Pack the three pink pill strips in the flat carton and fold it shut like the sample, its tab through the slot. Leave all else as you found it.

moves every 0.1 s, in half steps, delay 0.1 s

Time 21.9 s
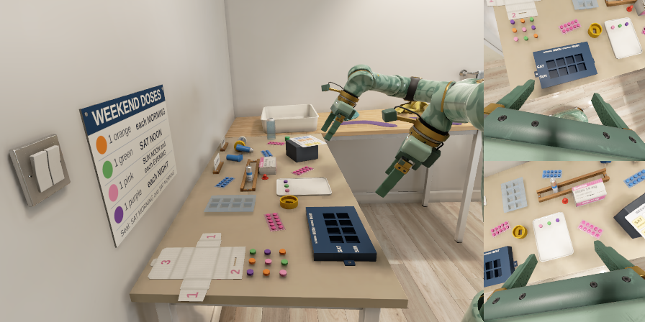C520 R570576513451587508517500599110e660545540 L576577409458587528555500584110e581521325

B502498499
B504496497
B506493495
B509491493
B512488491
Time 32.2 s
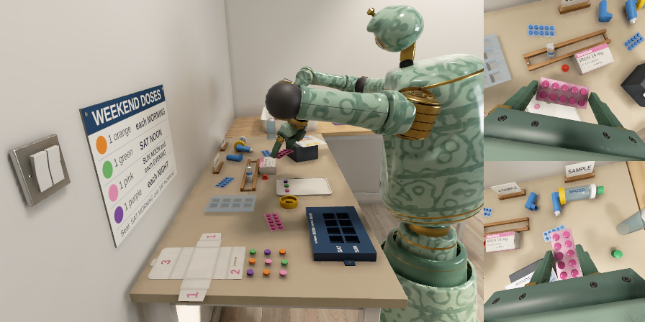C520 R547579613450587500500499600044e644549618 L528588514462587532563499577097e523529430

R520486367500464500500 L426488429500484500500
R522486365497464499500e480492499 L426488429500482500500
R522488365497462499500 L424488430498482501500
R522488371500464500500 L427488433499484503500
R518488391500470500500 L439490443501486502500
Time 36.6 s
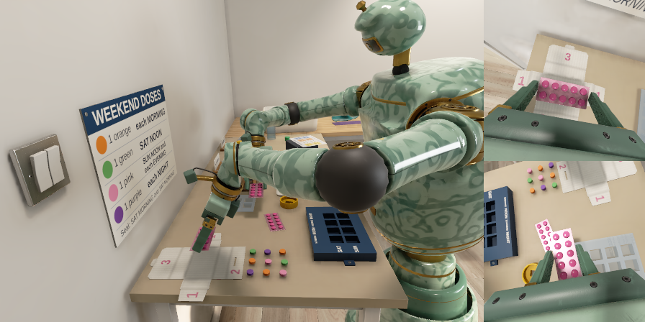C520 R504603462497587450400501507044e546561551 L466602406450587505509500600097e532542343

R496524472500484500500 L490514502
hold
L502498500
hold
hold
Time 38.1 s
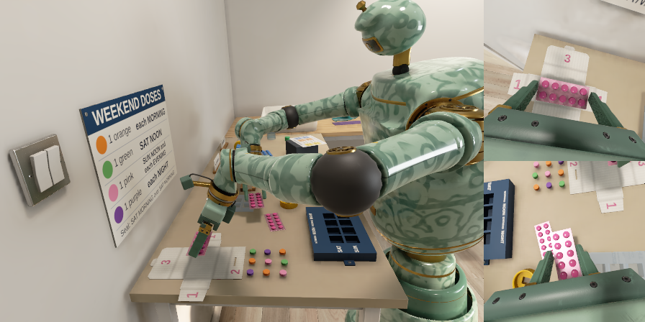C520 R503607457502587450400500497044e543563545 L464604406450587505509500600097e531544345

R524514478500496500500 L502518500
R538522464500492500500 L502528498
R544526458500490500500 L500532498500498500500
R544528460500492500500 L502534498
R540528466500492502500 L502534498
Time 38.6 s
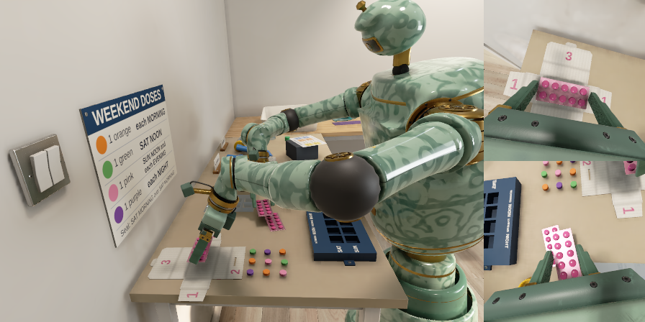C520 R510611451504587450400500492044e542566542 L464610406450587504509500600097e531547345

R528526478 L502530500
R514524488500498500500 L502526500
R504516496500500500511 L500518500
R500506500500500500500 L500512500
L502506500
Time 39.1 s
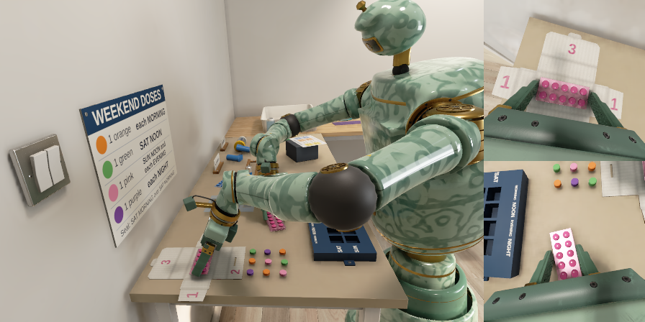C520 R516618445505587451401500489052e543570539 L464618406450587504509500600097e531551346

hold
R500504502
R500514502
R500514500
R502508498500500500503
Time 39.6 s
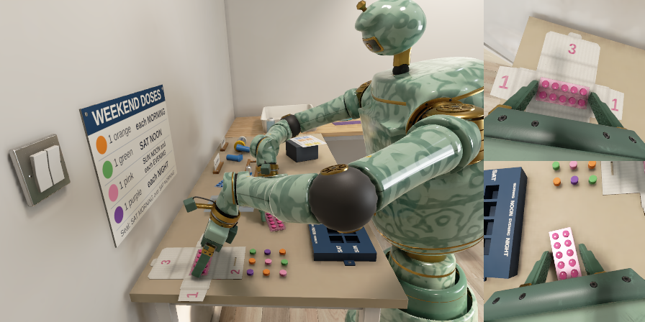C520 R516620446505587450401500489055e543571539 L464618406450586505509500600097e531551346

hold
hold
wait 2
R502506498500500500497 L502504508
R502504498 L504504518500502500500
R500504498500500502497 L508504532e486496522
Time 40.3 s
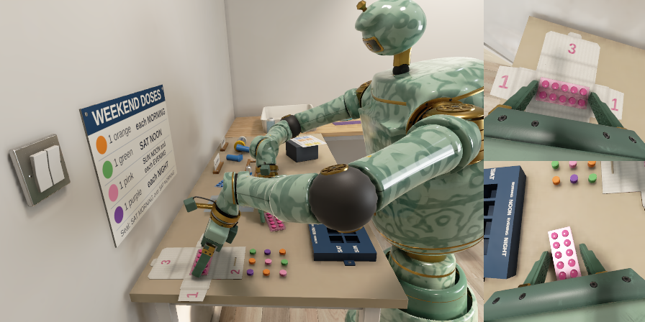C520 R516620446506587450401501489055e543571539 L464618407450586505509500600097e530551346

R500504498 L510504544500502498500
R500504498500500500497 L510504554500504498500
L510504558
R498504498500500502497 L512504560500502500500
L512504560500502500500
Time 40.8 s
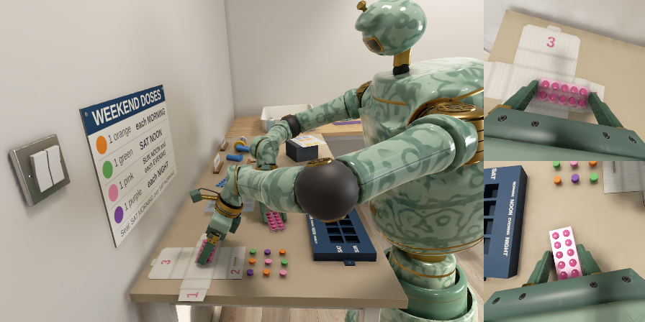C520 R516620446506587451401501489049e543571539 L466618419450586506511500599097e526551354

R498504498500500500497 L512504554500504500500
L510504548
R498504500500500502497 L506504534
L504504520
L502502510
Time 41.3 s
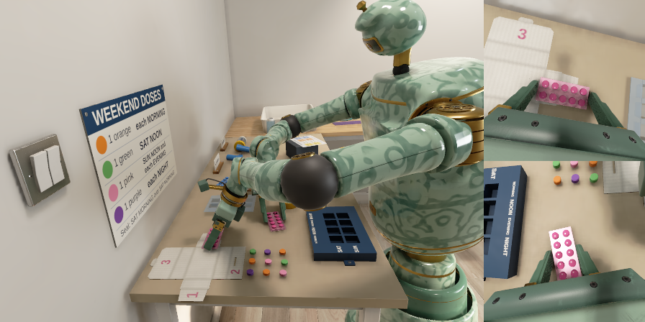C520 R516620446506587451401500488044e543571539 L469618431450586506513500599098e522551364

hold
hold
R498504500500500500497
hold
hold
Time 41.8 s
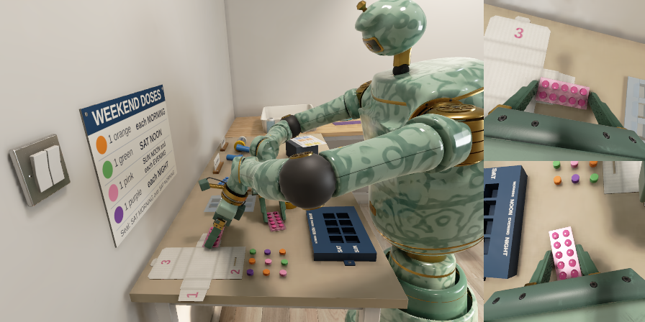C520 R516620446506587450401501488044e543571539 L469618433450586506513500599097e522551364

R498482508 L498494478
R496460518500502502500 L494486454
R488450534500508502500 L490484438
R478456548500514500500 L490488432500498498500
R470464560500516500500 L486494428500496498500
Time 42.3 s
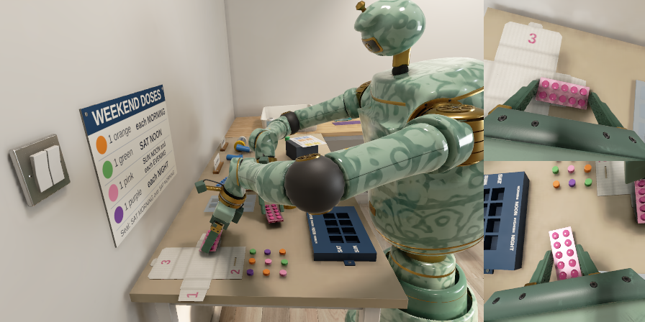C520 R514613450504587450400500491044e543568542 L468616424450586507513500599097e525550357

R466470564500518500500 L484498426500494500500
R470476558500518500500 L488502436
R474480550500516500500 L492506452500496500500
R480484538500512500500 L496510472
R486490524500508500500 L498510490500500500510
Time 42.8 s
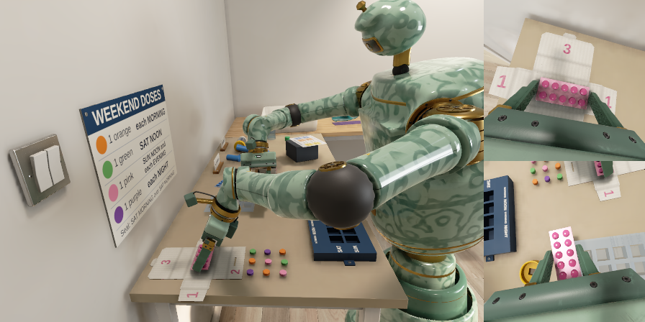C520 R506606465496587450400500507044e548563553 L465616407450587505509499600097e530550346

R494496512 L500506498
hold
hold
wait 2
L500500500
L500504500
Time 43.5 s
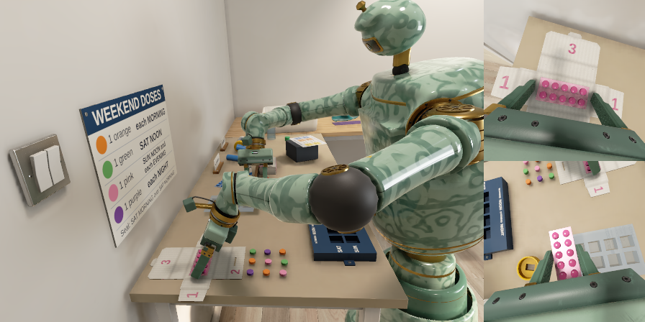C520 R504605469495587450401500510044e549562555 L464618406450587505509499600107e531551346

L502506500
hold
L502506500
Le498496504
hold
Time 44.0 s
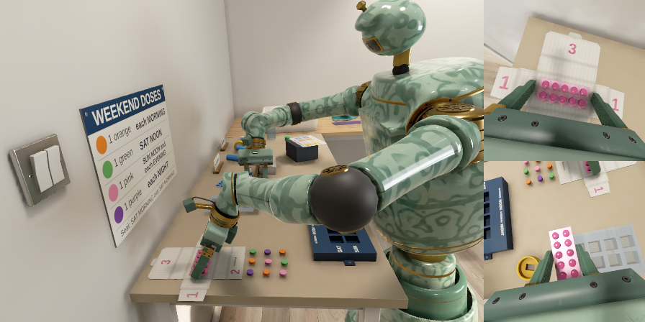C520 R504605469495587450401500510044e549562555 L464618406450586505509499600108e531551346

hold
hold
hold
R498498500
hold
hold
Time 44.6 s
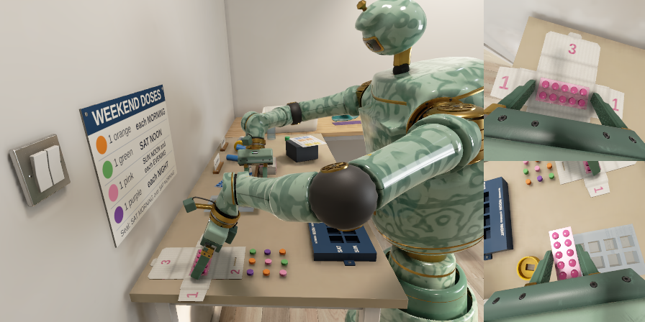C520 R504605469495587450401500510044e549562554 L464618406450586505509500600108e531550346

hold
L504506508
L506506516
R500500500 L506506526
L506506530500502500500
L506506522
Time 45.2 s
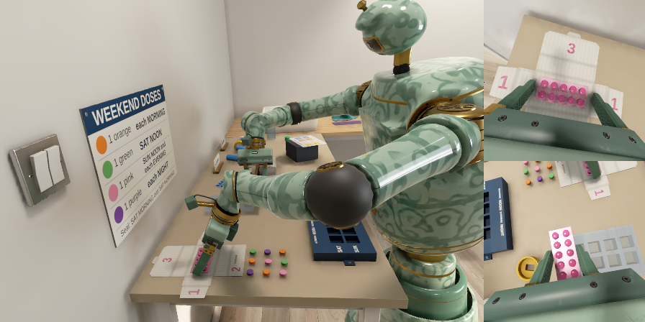C520 R504605468495587450401500510044e549562554 L465618409450586505509500600107e530550348

hold
hold
hold
L506506522
L508506544500502498500
L512506558
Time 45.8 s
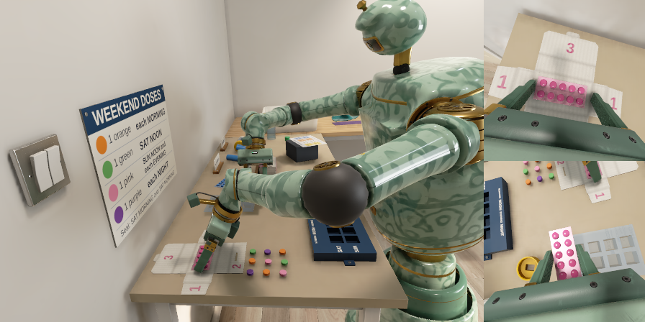C520 R504605468495587450401500510044e549562554 L465618413450586505510500600107e528551350

L514506566500504498500
L514506566
L512506564500504500500
L512506550
L510506538
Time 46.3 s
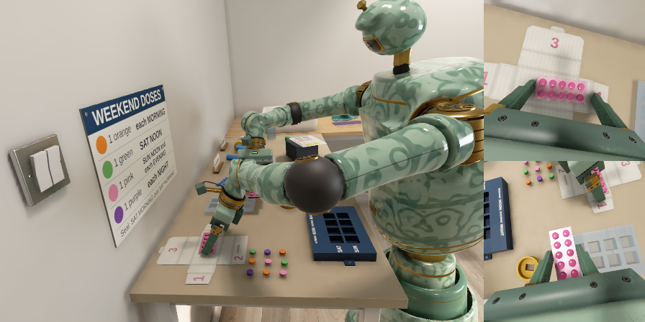C520 R504605468495587450401500510044e549562554 L468618429450586507512500599107e523552361

L506506522
hold
hold
hold
L502504500
L502502500500500498497
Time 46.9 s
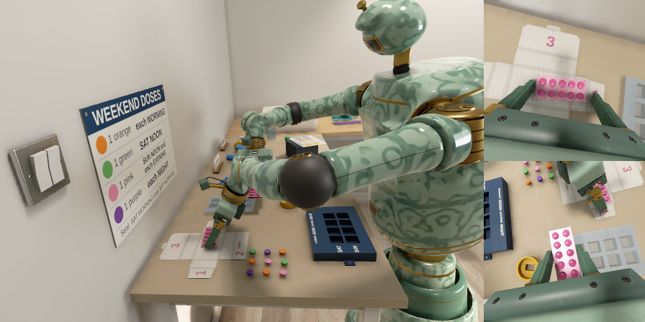C520 R504605468495587450401500510044e549562554 L469618434450586507513500599107e522552365

hold
L502504500500500500497
hold
L500502500500500500497
hold
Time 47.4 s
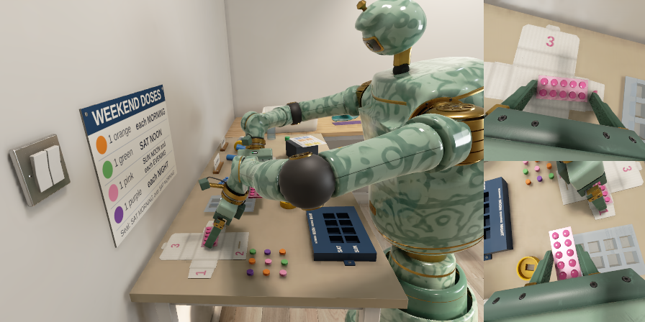C520 R504605469495587450401500510044e549562554 L469618434450586507513500599098e522552365

L500502500500500498497
hold
L502502498500500500497
L500496484
L500492468500498500500
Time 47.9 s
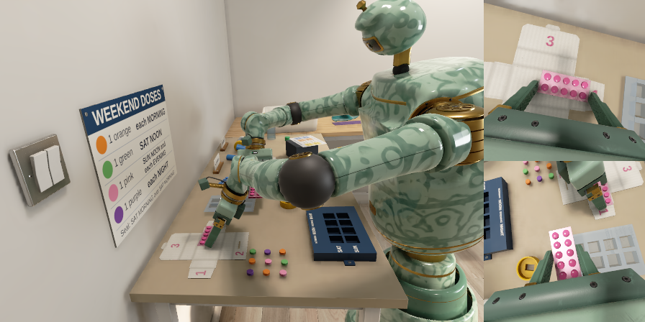C520 R504605469495587450401500510044e549562554 L469618433450587507513500599098e522552365

L500492452500494500500
L500498444500494500500
L500502462500496500500
L500504486500498500510
hold
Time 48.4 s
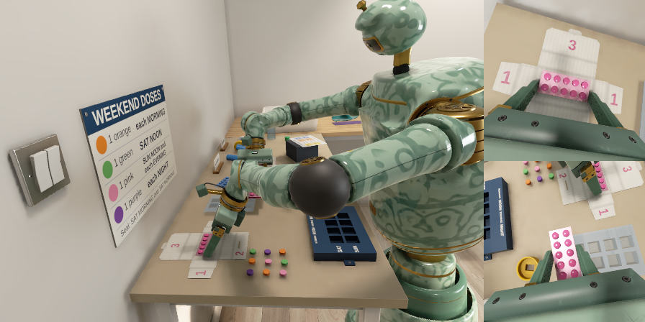C520 R504605468495587450401500510044e549562554 L469617423450587505509499600097e525551357

hold
hold
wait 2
L500496498500500500497
R496500492 L500476488500500498500e502480490
R488500478 L498458474502500494497e508468476
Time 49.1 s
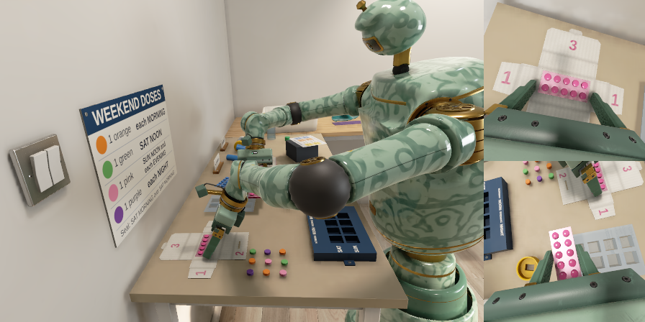C520 R504605468495587450401500510044e549562554 L469617422451587505509499600105e525551356

R472500450 L482460450506502488500
R456500424500500502500 L466472430510502480497
R448500410500500504500 L458480420510502476500
R446498410 L462482426510502478497
R446498410500500504500 L470486438508502482500
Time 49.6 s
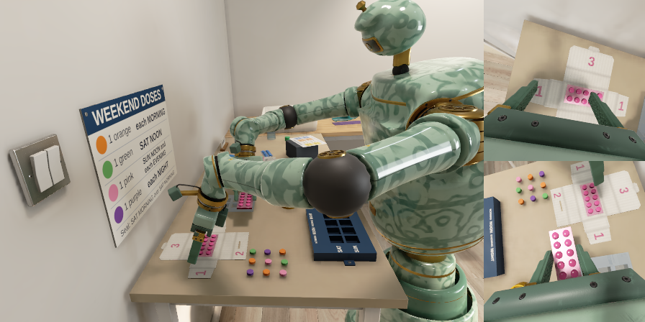C520 R494605451494587450401499510044e540562540 L462609406465593511510492599095e529546348

R446500408500500506500 L476494446506502486497
R446500408 L480498452506500488500
R446500412500500504500 L482498454506500488497
R452498422500500504500 L482496458504502488500
R462498436 L486498468502502490497
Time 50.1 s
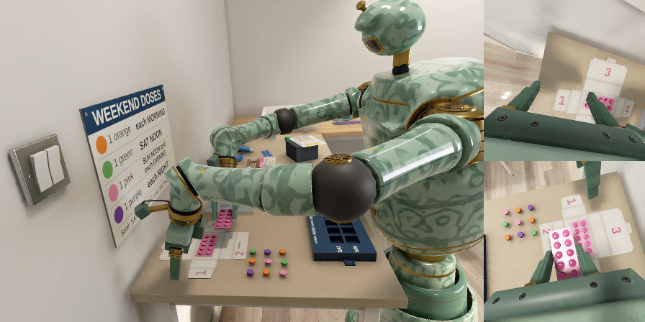C520 R479606427493587451400497509044e533559511 L455607392478596518509484598090e530547346

R478498462500502504500 L492498482502500496500
L498498494500500500497
hold
L502498502500500500497
hold
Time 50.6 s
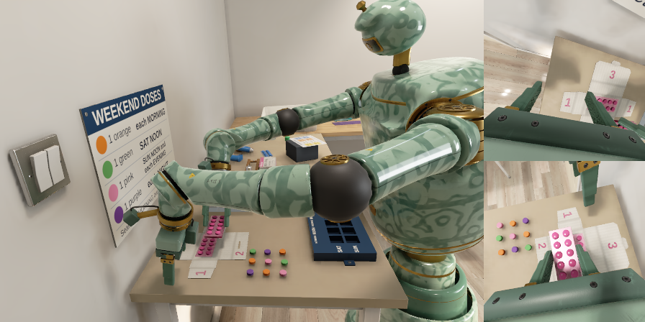C520 R475605421491587451401495510044e533557497 L454607389481596519510482598080e529548348

L502498498500498500497
L502498500
L500498500500500500497
hold
L502498500500500500497
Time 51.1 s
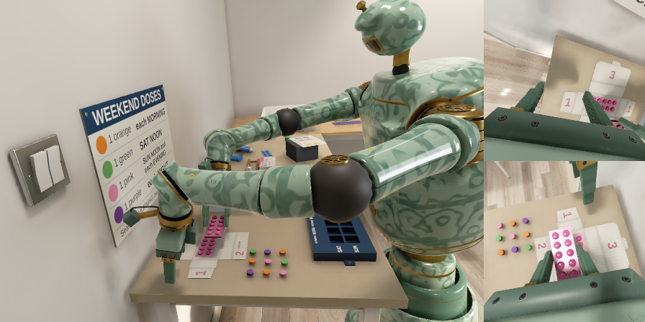C520 R475606421491587451401495510044e533557497 L454607389481596519509482598075e529548348

hold
L502498500500500500497
hold
L500500500500500500497
hold
